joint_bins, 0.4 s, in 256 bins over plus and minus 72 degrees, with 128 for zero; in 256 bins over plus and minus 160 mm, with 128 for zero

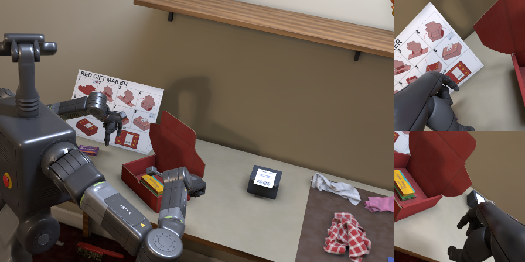R joints 25 76 -32 130 52 -49 32, 420 -269 151, 20 8 -98, 91 37 21, 23, tips 15 21 124, 15 73 125, 6 44 74, -10 40 66, -22 39 59. L joints 44 41 -44 125 26 -111 73, 440 220 137, 0 0 -100, -90 -44 0, 51, tips 14 -1 125, 15 -91 126, 6 -44 74, -10 -40 66, -21 -39 60. Torso joints 320. Base. Camera -495 -1154 1114, 63 61 -48, 74 -67 12

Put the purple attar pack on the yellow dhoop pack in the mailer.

128 128 128 128 128 128 128 60 128 128 128 128 128 128 128 128 128 128 128 128 128 128 128 110 154 146 130 134 136 138 136 128 128 128 128 128 128 128 128 128 128 128 128 128 128 128 129 128 128 128
